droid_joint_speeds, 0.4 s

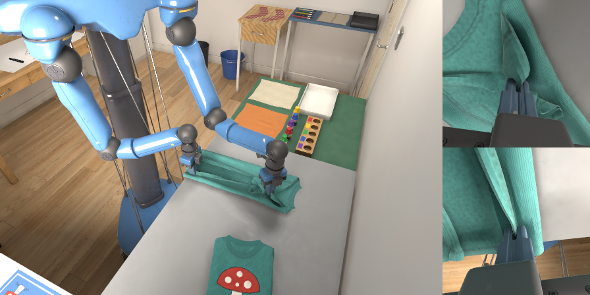R joints -53 3 107 4 -108 26, 292 91 27, -3 6 -100, 47 -88 -7, 3. L joints 6 24 79 0 -103 -24, 578 271 36, 0 0 -100, -31 -95 0, 4. Torso joints 664. Base. Camera 1033 -341 958, -57 45 -68, 62 79 1

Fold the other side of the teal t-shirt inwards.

[0.00, 0.01, 0.00, 0.10, 0.04, 0.04, 0.71, 0.06, 0.02, -0.03, 0.00, 0.00, -0.05, 0.71, 0.000, 0.000, 0.000, 0.000]
